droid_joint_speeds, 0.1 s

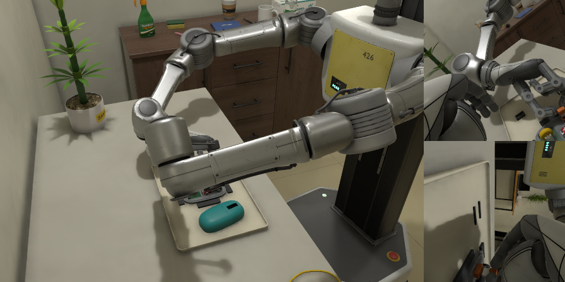R joints 79 38 -91 64 -17 76 6, 625 28 41, 9 82 -56, -99 13 3, 1, tips 18 38 122, 19 62 124, 7 48 73, -11 45 65. L joints 96 37 -107 46 -10 71 87, 731 40 122, -4 -17 -98, 17 97 -17, 70, tips 12 -8 134, 25 -94 136, 6 -94 135, -11 -95 131. Torso joints 562. Camera 949 689 683, -37 -72 -58, -88 47 -2

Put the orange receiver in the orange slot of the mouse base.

[0.00, -0.01, 0.00, -0.01, 0.00, 0.00, 0.00, 1.00, 0.000, 0.000, 0.000, 0.000, 0.000, 0.000, 0.000, 0.000, 0.000, 0.000, 0.000, 0.000, 0.00, 0.04, 0.01, 0.06, -0.01, -0.02, 0.00, 0.33, 0.000, 0.000, 0.000, 0.000, 0.000, 0.000, 0.000, 0.000, 0.000, 0.000, 0.000, 0.000, 0.000]
